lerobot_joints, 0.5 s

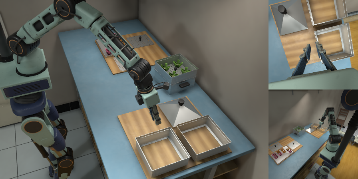R joints 43 48 -6 81 19 39 -62, 499 -452 978, 26 -9 -96, 1 -100 10, 24. Torso joints 446. Base. Camera 118 -1148 1822, 28 71 -65, 93 -37 0
{"j1.pos": 43.1, "j2.pos": 47.5, "j3.pos": -6.3, "j4.pos": 81.4, "j5.pos": 19.5, "j6.pos": 38.5, "j7.pos": -62.1, "grip.pos": 17, "t1.pos": 446.1, "forward.pos": 0.0, "left.pos": 0.0, "turn_left.pos": 0.0}

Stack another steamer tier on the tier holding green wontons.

{"j1.pos": 46.9, "j2.pos": 50.0, "j3.pos": -5.2, "j4.pos": 80.7, "j5.pos": 20.0, "j6.pos": 36.5, "j7.pos": -65.6, "grip.pos": 17, "t1.pos": 446.1, "forward.pos": -0.1, "left.pos": 0.1, "turn_left.pos": 0.0}
